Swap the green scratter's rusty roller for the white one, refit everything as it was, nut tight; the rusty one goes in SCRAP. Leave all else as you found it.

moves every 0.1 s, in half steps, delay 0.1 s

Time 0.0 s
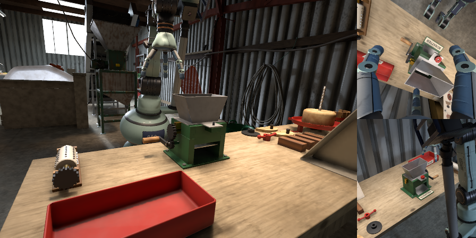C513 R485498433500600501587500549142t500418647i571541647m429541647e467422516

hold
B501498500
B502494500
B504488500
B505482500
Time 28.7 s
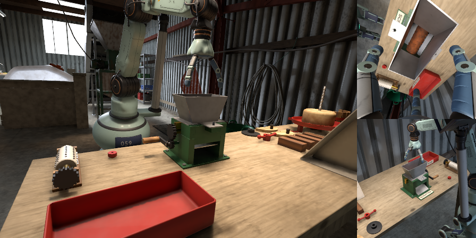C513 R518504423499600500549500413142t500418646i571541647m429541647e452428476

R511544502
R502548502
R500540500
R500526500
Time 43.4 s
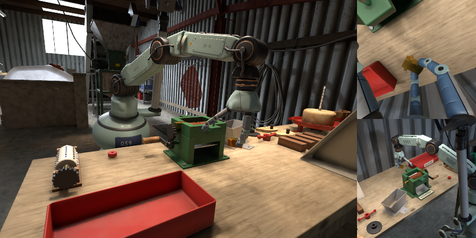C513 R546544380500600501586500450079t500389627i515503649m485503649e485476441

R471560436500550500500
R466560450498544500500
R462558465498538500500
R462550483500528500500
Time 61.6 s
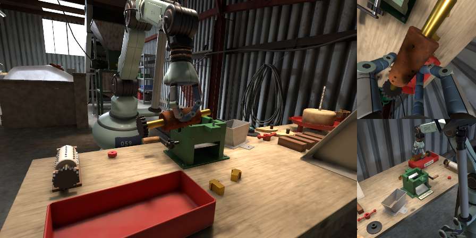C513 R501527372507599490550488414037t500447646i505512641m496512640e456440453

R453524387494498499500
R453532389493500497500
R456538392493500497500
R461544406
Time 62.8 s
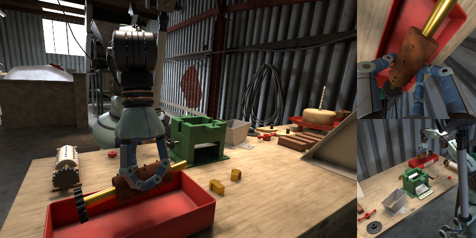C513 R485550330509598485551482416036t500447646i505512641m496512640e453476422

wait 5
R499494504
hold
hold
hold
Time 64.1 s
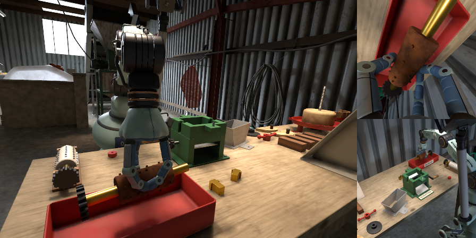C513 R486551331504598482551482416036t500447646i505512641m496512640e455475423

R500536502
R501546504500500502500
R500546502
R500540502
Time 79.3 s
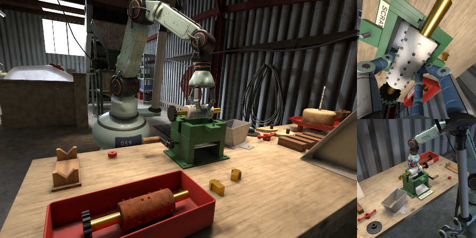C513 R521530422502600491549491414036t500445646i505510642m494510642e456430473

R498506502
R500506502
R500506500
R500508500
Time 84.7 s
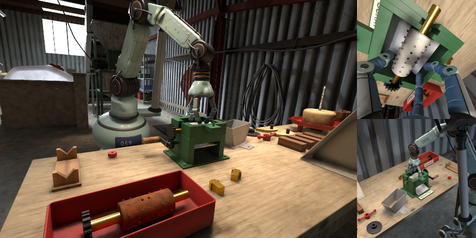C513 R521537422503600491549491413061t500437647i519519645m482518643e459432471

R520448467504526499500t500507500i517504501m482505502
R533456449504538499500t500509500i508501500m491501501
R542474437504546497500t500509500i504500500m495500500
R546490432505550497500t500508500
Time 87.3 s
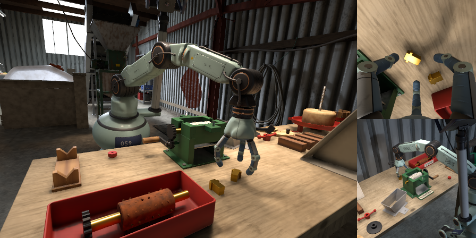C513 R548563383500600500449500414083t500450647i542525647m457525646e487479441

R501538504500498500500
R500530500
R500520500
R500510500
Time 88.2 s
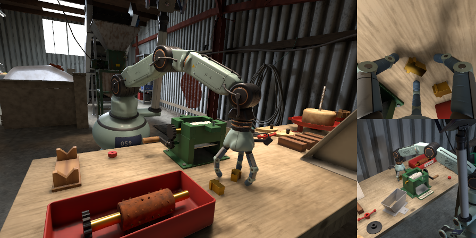C513 R548572385500600500450500413083t500450647i542525647m457525646e488482441

Rt500476497i488493503m511493503
Rt500470491i487492501m513493501
Rt500473490i484490498m516491499
Rt500480492i483490497m517491498
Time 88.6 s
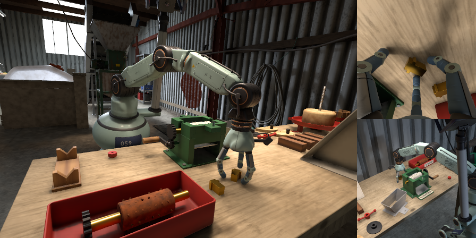C513 R548572385500600500450500413079t500423644i528516650m471517650e488482441

Rt500487494i483490495m516490496
Rt500490496i483490494m515491495
Rt500491496i482491493m518490493
Rt500492495i482494493m519493492
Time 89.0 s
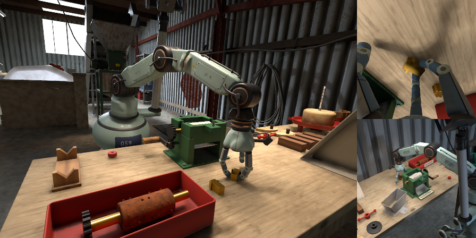C513 R548572385500600500450500413073t500400635i515506648m484506649e488482441

Rt500491493i483497493m519496492
Rt500491493i483499493m518498493
R500498500
R500480500t500493494
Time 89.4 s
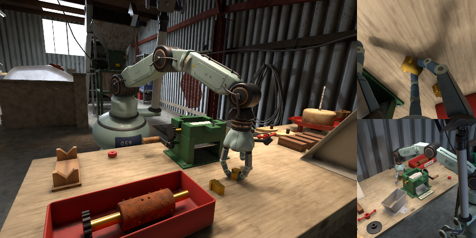C513 R548572385500600500450500413078t500390629i515502648m484503649e488482441

R500458500
R496430503
R493406505500502500500
R484390511500506500500
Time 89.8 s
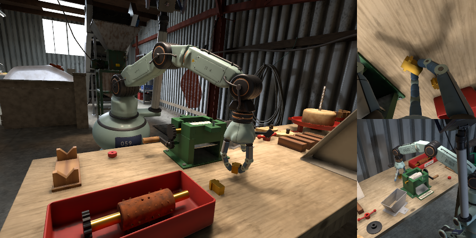C513 R548563385500600500450500413083t500383623i515503648m484504649e487477442

R471382518500510500500
R456390527502514498500
R446400535504518497500
R433412544504520499500
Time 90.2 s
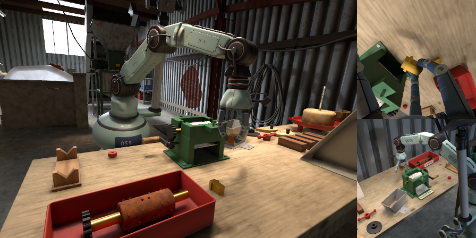C513 R542540389501600500444501417083t500383623i515503648m484504649e480460448

R423428552502524500500
R416444558504528497500
R410460559504528497500
R406480560504528499500
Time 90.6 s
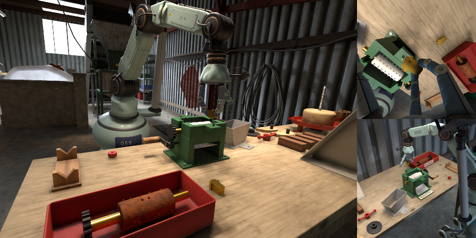C513 R526523400503600501430503428083t500383623i515503648m484504649e465440459

R406496561506530499500
R419512553506526499500
R435526541504520499500
R456538527502514500500
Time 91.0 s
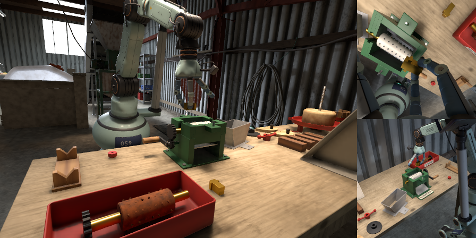C513 R506522413506600503417506445083t500383623i514503648m484504649e450428472

R476540515502508500500
R491534506
R498522500
R500512500
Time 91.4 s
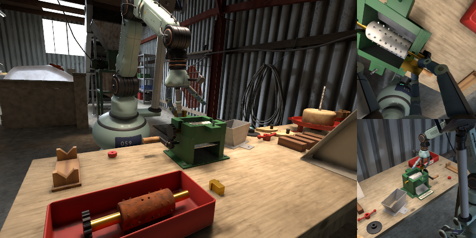C513 R500530417507600504413507451083t500383623i515503648m484504649e447427474

R500504500
hold
hold
hold
R502500500500502502500
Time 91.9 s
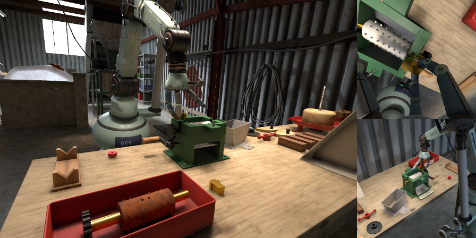C513 R500532417506600504413507451083t500383623i515503648m484504649e448427473

R504504497503504505500
R504508497503504505500
R502510498
R500510500
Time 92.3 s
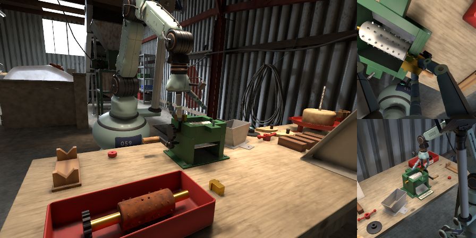C513 R500534416503600505412505453083t500383623i515503648m484504649e449428471

R498510500
R500510500
R500510500
R500510500
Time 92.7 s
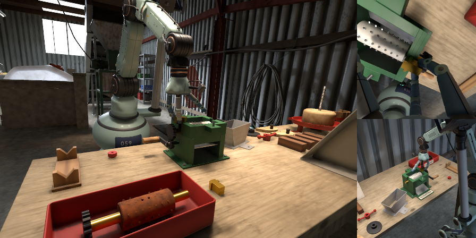C513 R500536416503600505412505453083t500383623i515503648m484504649e450429470

R500510500
R500510500
R500512500
R500512500
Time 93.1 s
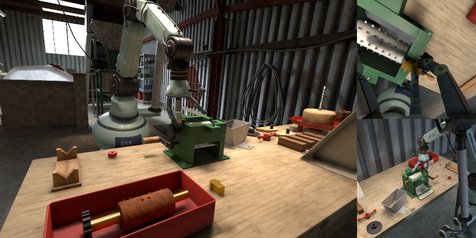C513 R500538416503600505412505453083t500383623i515503648m484504649e451430469

R500510500
R500508500
R500508500
hold
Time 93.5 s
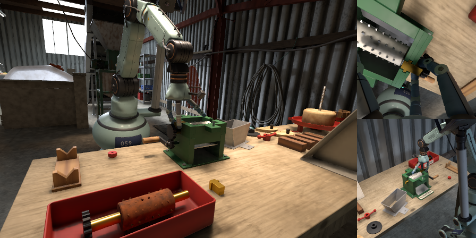C513 R500541416503600505412505453083t500383623i515503648m484504649e452430468

R500498500
hold
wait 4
Rt500501500i496501498m505500498
Ri510506499m488507500
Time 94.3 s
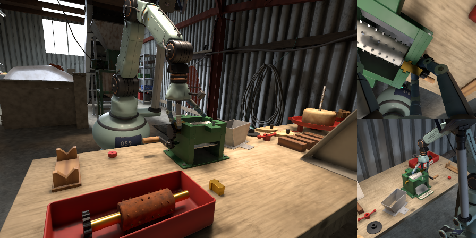C513 R500541416503600505412505453083t500383623i515503648m484504649e452430468

Rt500500499i510506499m490506499
Ri510506498m490506498
R500502500i512509500m492506499
Ri506507500m496505499
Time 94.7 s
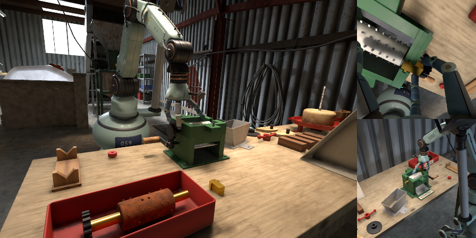C513 R500541416503600505412505453093t500390628i524509647m474510648e452430468

Rm499504499
Ri499503500
hold
Rm500501500
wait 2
R500480500
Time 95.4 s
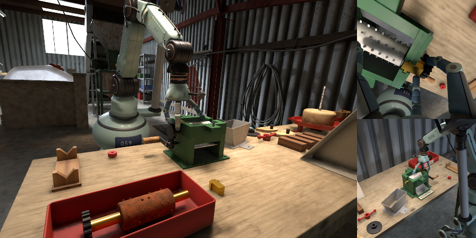C513 R500541416503600505412505453100t500390628i528516647m472515647e452430468

R500462500
R498458500
R500460498500498500500
R506462491500492500500
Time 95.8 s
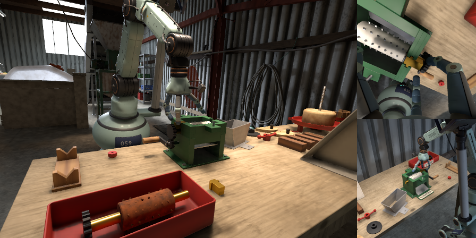C513 R500535416504600505412505453100t500390628i528516647m472515647e450429471

R513466481500482500500
R522474465498468500500
R531480449496456499500
R537486440496450499500
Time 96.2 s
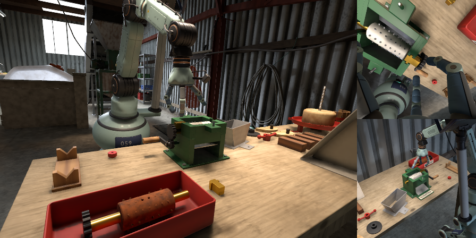C513 R503527412503600505419505441100t500390628i528516647m472515647e451429470

R537494438496446501500
R537502440496446501500
R539506439496444499500
R539512437498444498500
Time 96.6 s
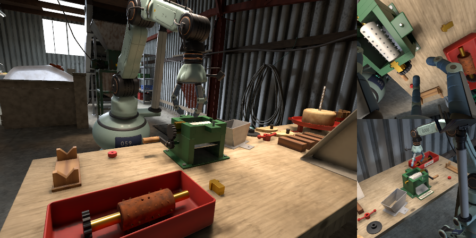C513 R511525399502600503449504414100t500390628i528516647m472516647e458436460

R537518438498446498500
R537524440496446499500
R537528442496446501500
R537536442496448501500
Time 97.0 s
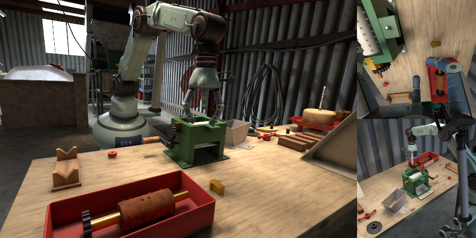C513 R519529385501600503489503401100t500390628i528516647m472516647e466448450

R537546440496448501500
R532554445496452501500
R529566451498456498500
R524578458498462498500
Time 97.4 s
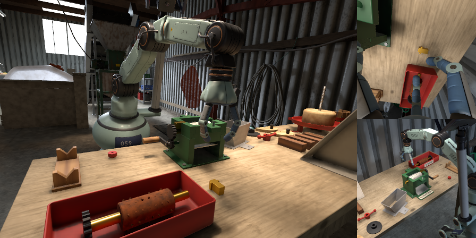C513 R527538372500600501527501404100t500390628i528516647m472516647e474465439

R518580468498472500500
R511574482498484500500
R507562493498494500500
R502542498
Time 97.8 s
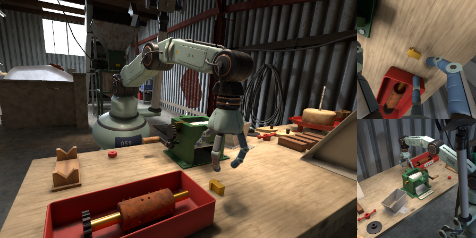C513 R531555365500600501548501412100t500390628i528516647m472516647e479481433

R500524500
R500510500500500498500
R500504500
hold
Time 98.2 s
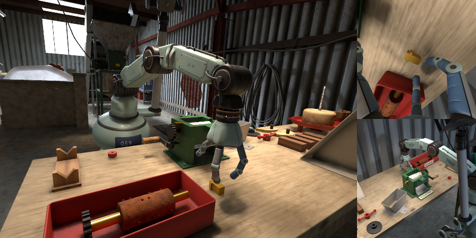C513 R532562365500600500549500413100t500390628i528516647m472516647e480484432

hold
R500500500
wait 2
R495514505500496500500
R490530510500494500500
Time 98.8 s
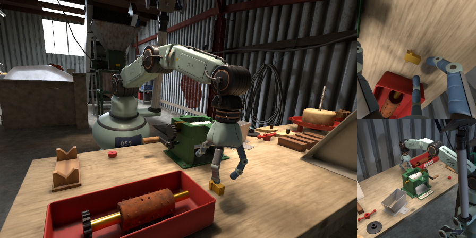C513 R532562365500600500549500413100t500390628i528516647m472516647e479483432

R491538508
R496538503
R500532500
R500520500
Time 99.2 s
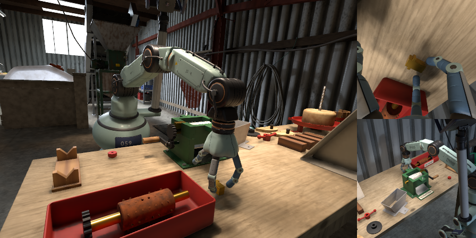C513 R530570366500600500551500414100t500390628i528516647m472516647e479483432

R500510500
hold
hold
hold
Rt500511509i488493501m511494502
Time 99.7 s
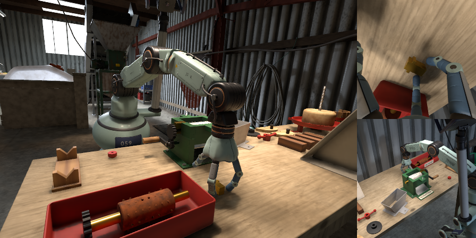C513 R530572366500600500551500414100t500390628i528516647m472516647e479484432

Rt500498498m512494501
Rt500493494i487492500m513493500
Ri484491496m516491496
Ri483491495m514492496
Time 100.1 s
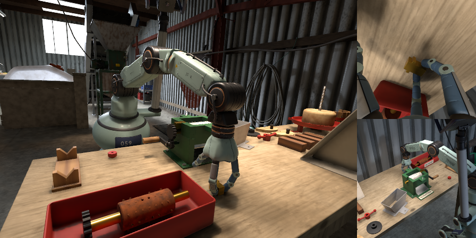C513 R530572366500600500551500414085t500386626i517509648m483509648e479484432

Rt500500499i482491493m517491493
Rm518493493
Ri484496494m519496493
Rt500496496i484499494m518498493
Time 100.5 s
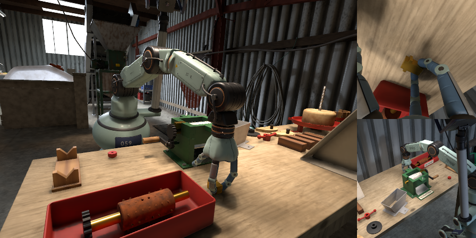C513 R530572366500600500551500414079t500388627i515503649m485503648e479484432

hold
Ri483499493m517499493
hold
R500500500
R500486500
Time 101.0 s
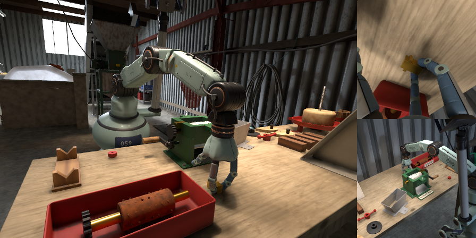C513 R530572366500600500551500414081t500385624i516503649m485503649e479484432

R502470500
R507464496500498500500
R515464493500496500500
R527456493500490500500
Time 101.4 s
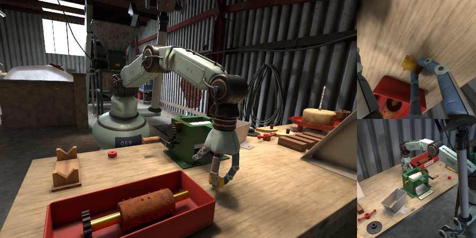C513 R531566366500600500552500414082t500385624i516503649m485503649e479483432

R538444498498482502500
R544436518498470502500
R544432538500460502500
R535432552500456502500
